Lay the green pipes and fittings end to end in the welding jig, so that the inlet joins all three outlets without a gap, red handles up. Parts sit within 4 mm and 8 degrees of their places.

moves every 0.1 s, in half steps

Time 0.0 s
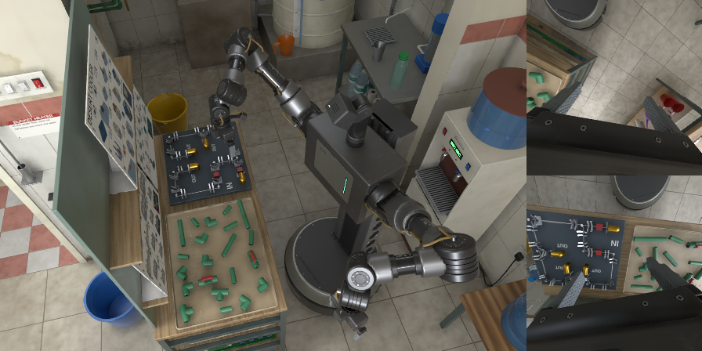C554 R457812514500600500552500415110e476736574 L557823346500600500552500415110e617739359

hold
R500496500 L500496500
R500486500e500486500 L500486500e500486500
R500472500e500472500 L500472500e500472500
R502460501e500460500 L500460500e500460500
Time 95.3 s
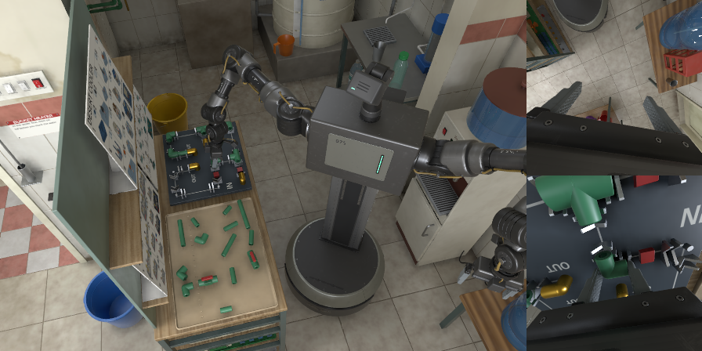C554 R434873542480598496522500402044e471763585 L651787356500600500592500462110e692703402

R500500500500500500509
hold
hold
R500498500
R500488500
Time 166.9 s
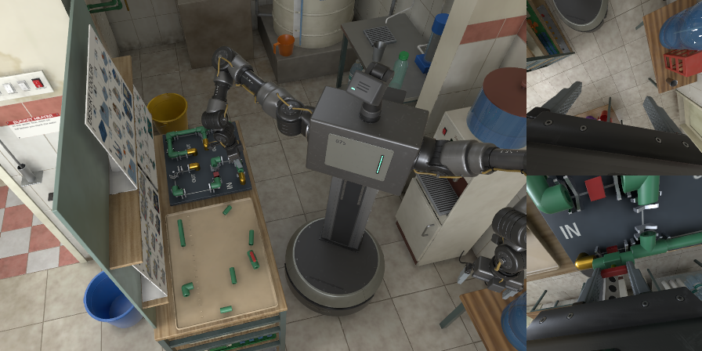C554 R466864533520598504478500598043e461760578 L651787356500600500592500462110e692703402

R500526500
R500518500
R500512500
hold
hold
hold
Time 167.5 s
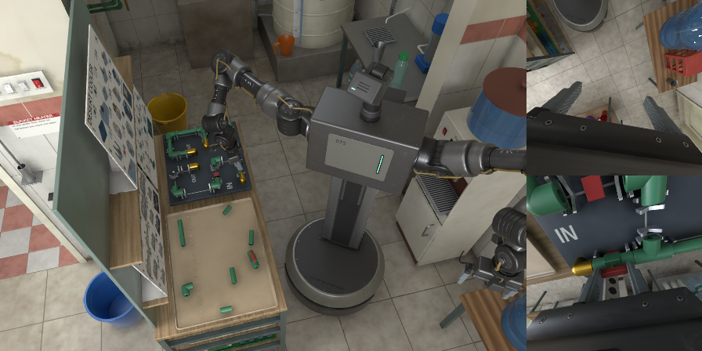C554 R466868533520598504478500598043e460762577 L651787356500600500592500462110e692703402

hold
R500500500500500500510
R500500500500500500509
hold
hold
R500494500
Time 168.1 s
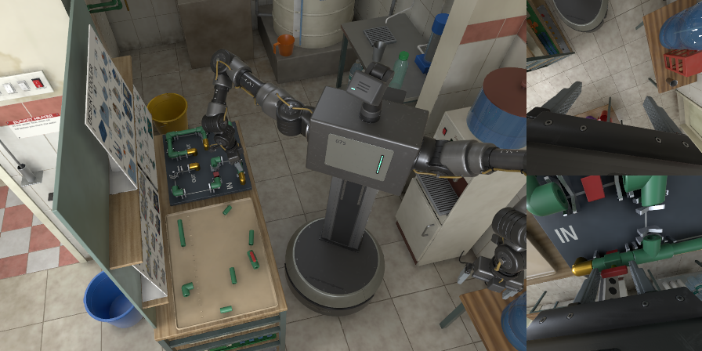C554 R466868533521598504478500598052e460762577 L651787356500600500592500462110e692703402

R500484500
R501472498e510490507
R501460496502498501500e508486506
R498462486500494503483
R494476471500488503500
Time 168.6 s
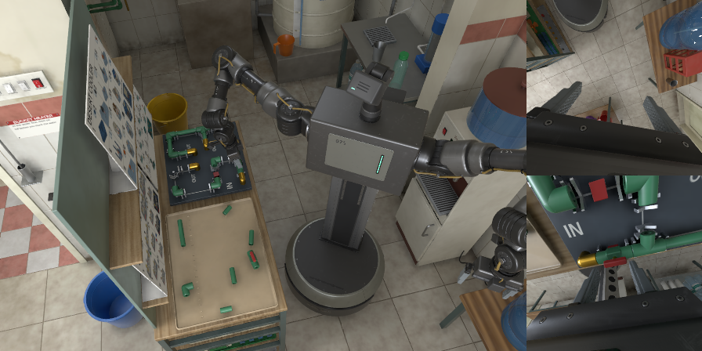C554 R466860532519598505476500597052e461759578 L651787356500600500592500462110e692703402

R489490452499482504500
R483498435498476506500
R480502426497470508500
R479500417494466508500
R480500416494466508500
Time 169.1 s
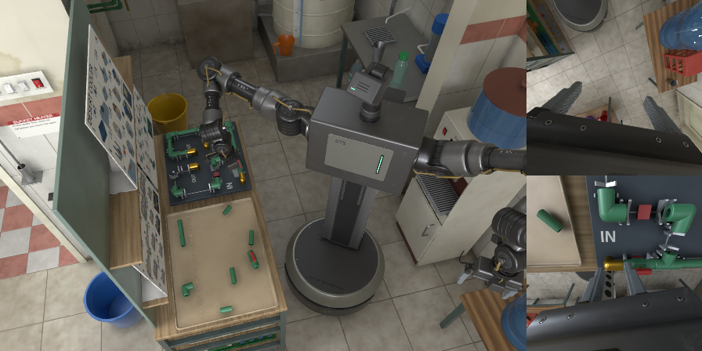C554 R461859515512599506454500589035e446761563 L650787356500600500592500462110e692703402

R482500414494466508500
R482506414494466508500
R480514413494466508500
R479526417494466508500
R482540427492470507500
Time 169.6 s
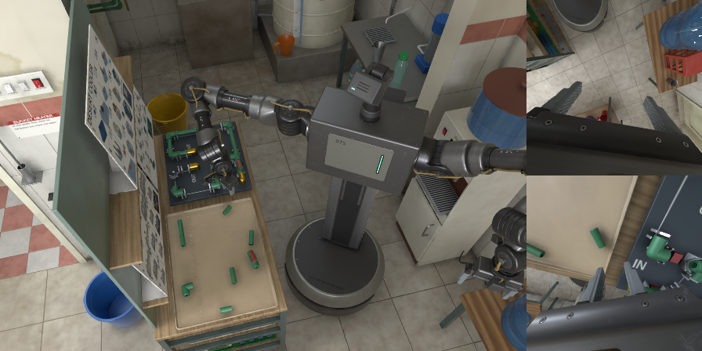C554 R456862492503600504429500570035e432766539 L651787356500600500592500462110e692703402

R485546439494476505500
R489546457495482504500
R493538475496490502500
R497526488497496500500
R500514497
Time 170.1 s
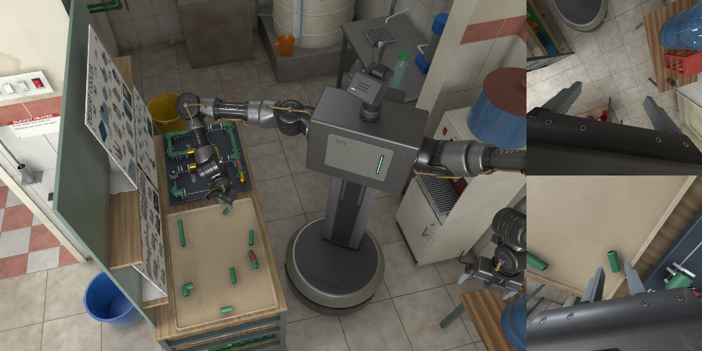C554 R453873481500600500419500559035e429770527 L651787356500600500592500462110e692703402

hold
R500500500499500502500
hold
hold
R502510501
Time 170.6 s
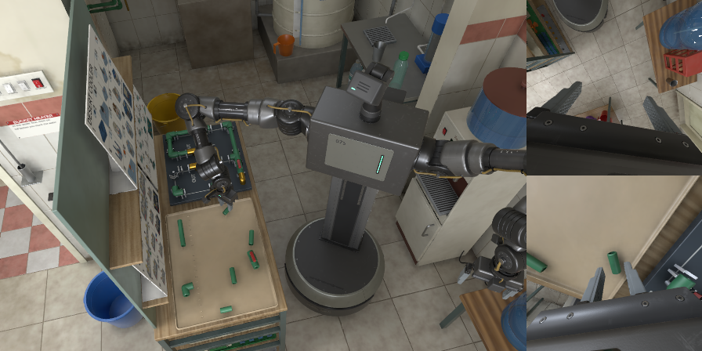C554 R453873481500600500419500559035e429770527 L651787356500600500592500462110e692703402

R502522501e498502483
R502528501
R498528499
R499526502
R499522502
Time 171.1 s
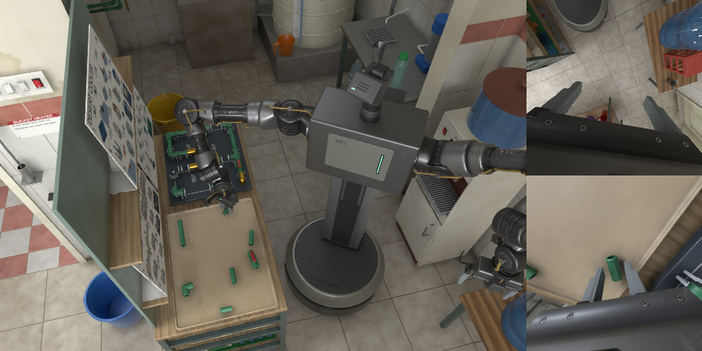C554 R453880481500600500419500559035e428772523 L651787356500600500592500462110e692703402

R502514501
R502508501
hold
R500500500
R500500500500500500474
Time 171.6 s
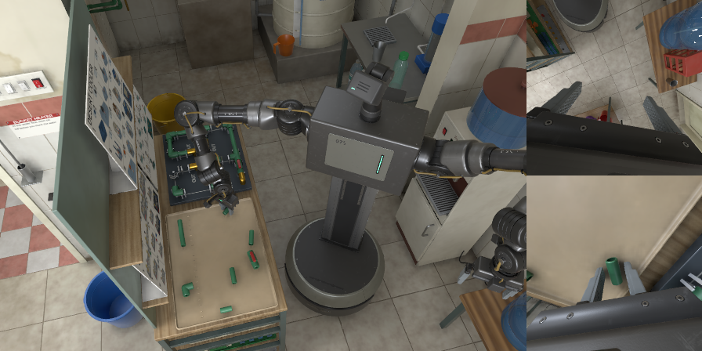C554 R453882481500600500419500559035e428773522 L651787356500600500592500462110e692703402

hold
hold
hold
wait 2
R500498500
R500488500
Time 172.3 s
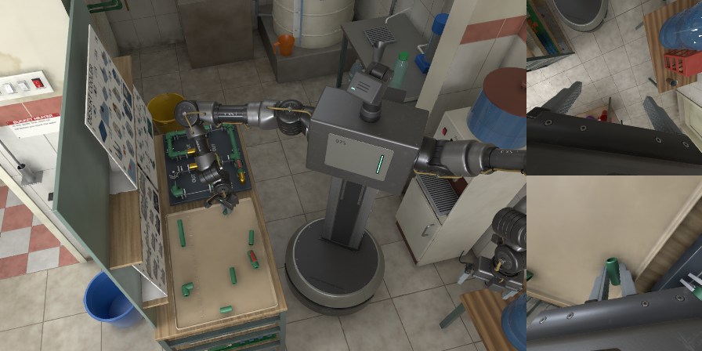C554 R453882481500600500419500559019e428773522 L651787356500600500592500462110e692703402

R500474500
R499452504
R499432512500504500500
R497424528502510501500
R497424545503514500500
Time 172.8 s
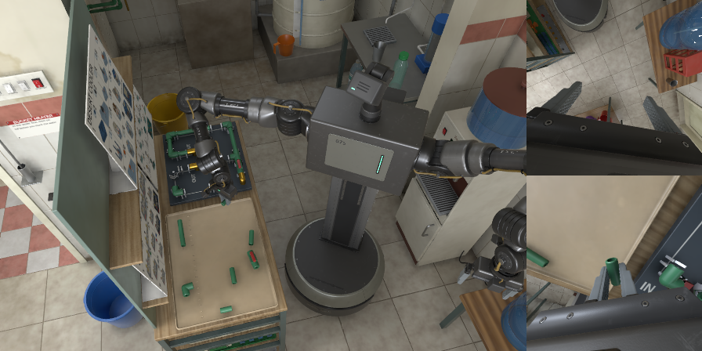C554 R453866485499600500422500562019e430768532 L651787356500600500592500462110e692703402

R496440566501520498500
R491458586500526500500
R492480598500530500500e563484619
R491494603500532500500e570488617
R491500603500534500500e577488607
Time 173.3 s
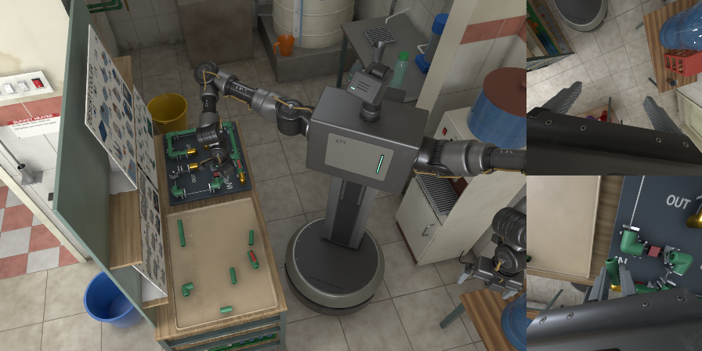C554 R451859509500600500441500580019e445763561 L651787356500600500592500462110e692703402

R491500603500534500500e583484596
R491498603502532501500e586484586
R493498604502532501500e590482580
R493500597500530500500e586486566
R492504591500528500500e575490550
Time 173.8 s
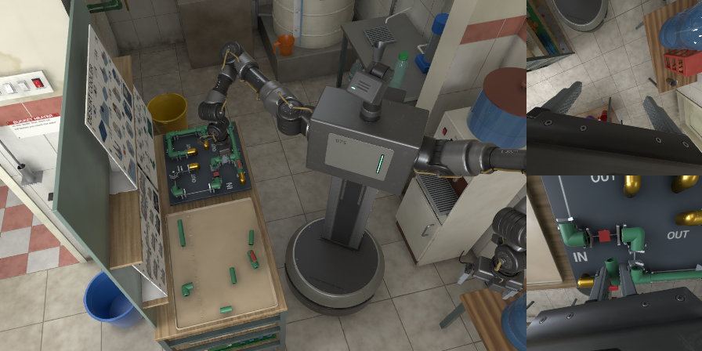C554 R449859536500600500467500594019e468759583 L651787356500600500592500462110e692703402

R494510572500524500500e557500534
R494518555500518500500
R496528532502510501500
R498530516502506501500
R499524504
